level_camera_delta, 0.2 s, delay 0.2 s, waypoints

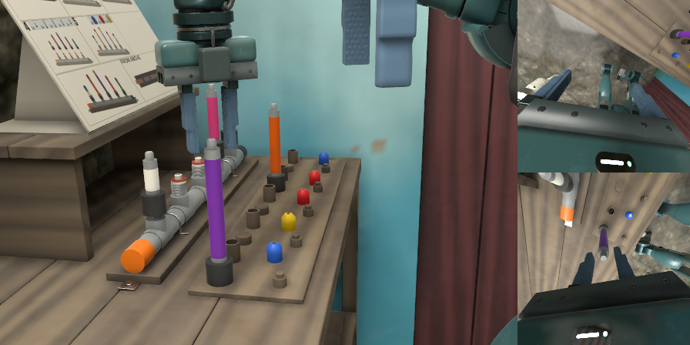R -64 166 684, 0 100 0, 94 0 35, 36. L 77 43 407, 0 100 0, -2 0 100, 110. Base. Camera 365, -1 29 96, 100 4 0

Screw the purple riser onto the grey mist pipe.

R500537500500501500500 L500500501 B500500500
